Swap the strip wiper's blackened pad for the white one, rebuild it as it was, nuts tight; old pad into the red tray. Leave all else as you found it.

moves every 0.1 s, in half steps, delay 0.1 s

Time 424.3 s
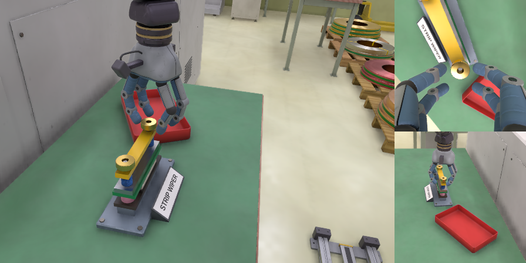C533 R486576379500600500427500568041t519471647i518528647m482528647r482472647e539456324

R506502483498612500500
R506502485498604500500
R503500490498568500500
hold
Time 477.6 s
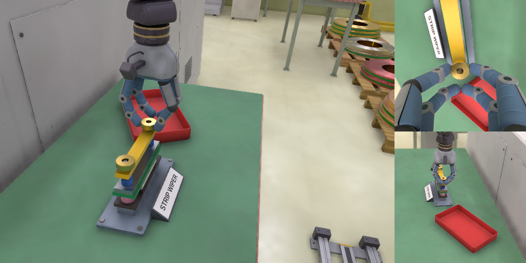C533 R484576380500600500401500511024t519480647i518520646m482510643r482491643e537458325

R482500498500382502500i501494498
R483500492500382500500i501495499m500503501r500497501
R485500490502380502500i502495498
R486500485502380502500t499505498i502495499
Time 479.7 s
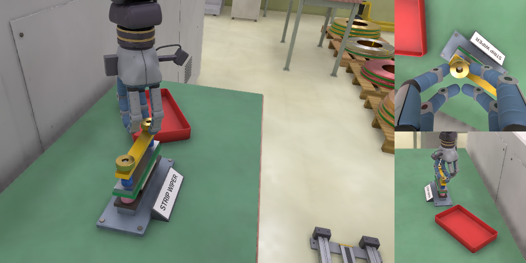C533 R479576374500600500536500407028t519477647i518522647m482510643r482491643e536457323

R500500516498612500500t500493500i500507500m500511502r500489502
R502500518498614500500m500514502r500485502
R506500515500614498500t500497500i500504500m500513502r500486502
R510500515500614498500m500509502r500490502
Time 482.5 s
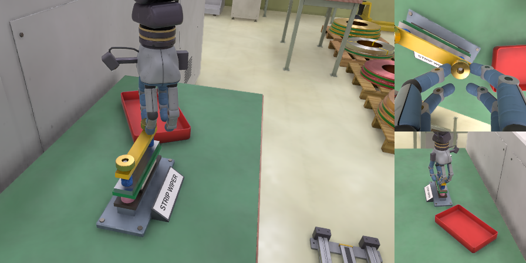C533 R487576377500600500469500595025t519480646i518521646m482512643r482488643e540456323

R498500504500478500500t500512496i500482494m500492497r500508497
R497500506500458502500m500497499r500503499
R495498509500438502500i500483495m500498500r500502500
R493498511500414500500
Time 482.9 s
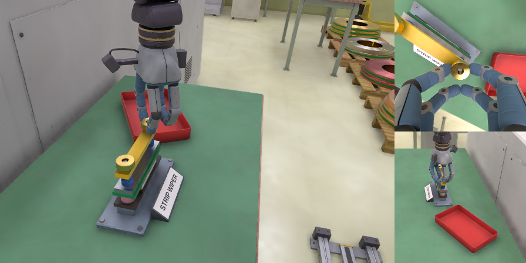C533 R487576378500600500445500583024t519480646i518520646m482507641r482493641e539456324

R489500511502394500500
R485500510502384500500
R483500508502380500500t499510497i500486495m500499500r500501500
R483500506502380500500t498509497i500487496m500501501r500499501
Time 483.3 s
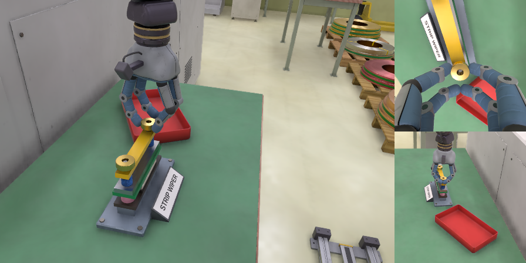C533 R484576380500600500405500532023t520481646i518520646m482507642r482493642e538457325

R482500502500380500500t499509497i501489496m500502501r500498501
R482498498500380502500t499508497i501491497m500503501r500497501
R483500494500380502500t499508498i501491498m500503501r500497501
R485498490502380502500t499507498i501492498m500503501r500497501
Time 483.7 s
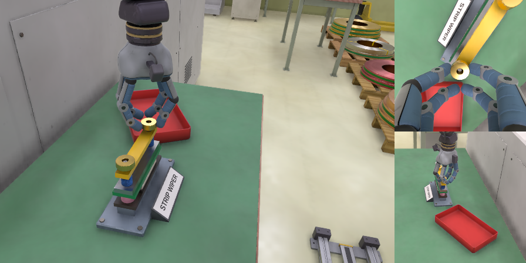C533 R481576379500600500418500442024t520480647i518520646m482509643r482490643e536458326

R484500488502382500500i501491497
R490500483502382500500t499505498i501494498m500504501r500496501
R492500483502380502500t499506498i501494498m500503501r500497501
R500500480500380502500i501495499
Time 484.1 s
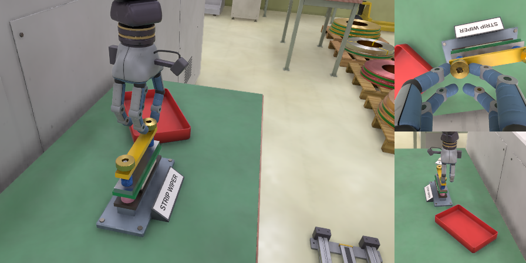C533 R479576376500600500488500401026t519479647i518521646m482513644r482487644e535458324

R500500482500384500500t499508498i501493498m500499500r500501500
R502500486500404500500t499510497i501490497m500496499r500504499
R505500489500430500500t499509497i501491497m500497499r500503499
R505500493500460500500t500507498i501493498m500501500r500499500
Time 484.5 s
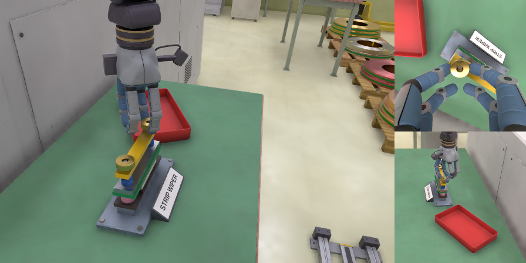C533 R479576374500600500552500415025t518480647i518520646m482511644r482489644e536457323

Rt500506498i501494498r500497501
Ri501494498
Rt499508497i501493498m500501500r500499500
R500500500500502500500t500506498i501494498m500499500r500501499
R500500500500506500500t500502500i500498500m500499500r500501500
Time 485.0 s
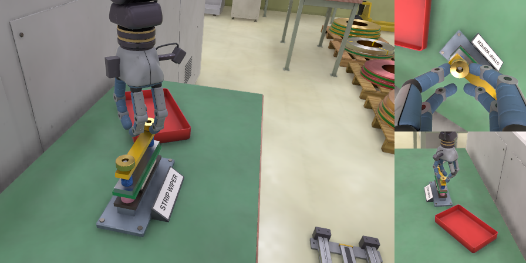C533 R480576373500600500558500419025t519479647i518520646m482513644r482487644e536457322

R498500502500514500500t500499500i500501500m500500499r500499500
R498500504500528500500m500501500
R497500506500546500500t500499500i500501500m500502500r500498500
R497500510500574500500t500499500i500501500m500502501
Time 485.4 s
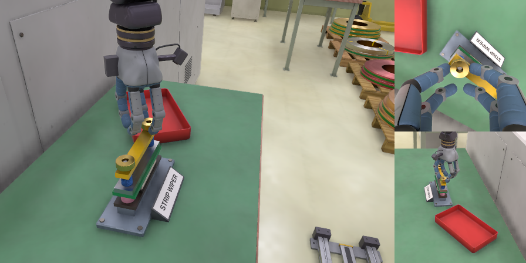C533 R479576374500600500542500409028t519477647i518522647m482513644r482486644e536457323

R498500514500600500500t500497500i500503500m500504501r500496501
R500500516498614500500t500494499i500507500m500510501r500491501
R502500518498616500500m500512502r500489502
R506500517498616500500t500497500i500504500m500510502r500490502
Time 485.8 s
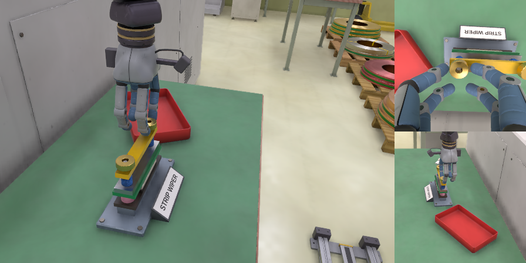C533 R479576377500600500479500402036t519473647i518526647m482519645r482481645e535458324

R510500515500616500500m500507501
R512500513500616498500
R515500510498616498500m500502500r500498500
R517502506498616500500
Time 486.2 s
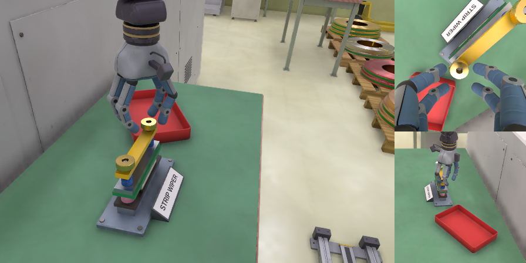C533 R481576380500600500410500457041t519472647i518528647m482527646r482473647e536458326

R517500504500616500500
R516500500500616500500
R518500498500616500500
R517500492498616500500
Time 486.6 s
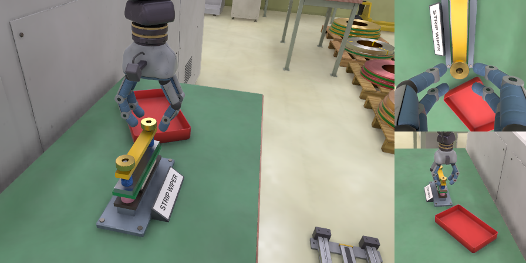C533 R485576380500600500407500536040t519472647i518528647m482527646r482472647e538457325

R515500488498616500500
R511500487500616500500
R508500485500616500500
R506502483498616500500
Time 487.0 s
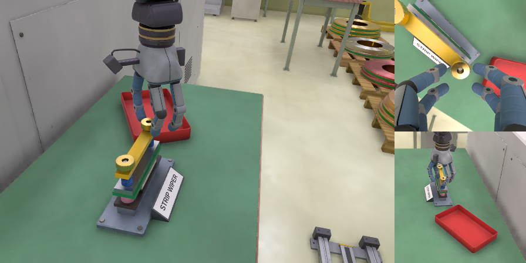C533 R487576378500600501453499588040t519472647i518528647m482527646r482472647e540456324

R502500484498616500500
R498500482498616498500
R496500482498616498500
R492500485500616500500
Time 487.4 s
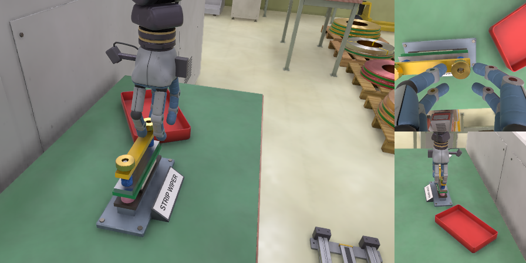C533 R487576374500600500541500591040t519472647i518528647m482527646r482472647e540455322

R488500487500616500500
R485500490500616500500
R485502492498616500500
R483500494498616500500
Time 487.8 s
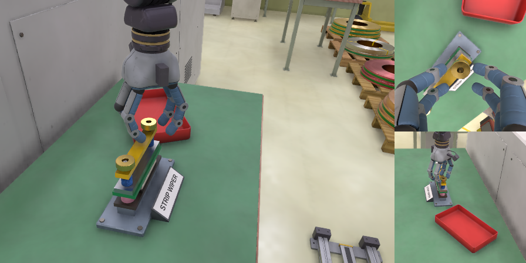C533 R485576372500600500591500542040t519472647i518528647m482527646r482472647e539455321

R482500498498616500500
R482500502500616500500
R484500504500608500500
R490500503500570500500
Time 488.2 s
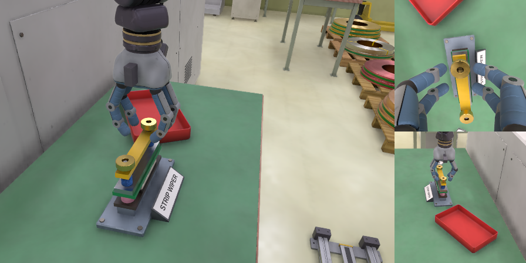C533 R481576372500600500590501456040t519472647i518528647m482527646r482472647e537456321

R496500502
hold
R500500500500500500500
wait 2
Rt500503499i500498500m500499500r500502500
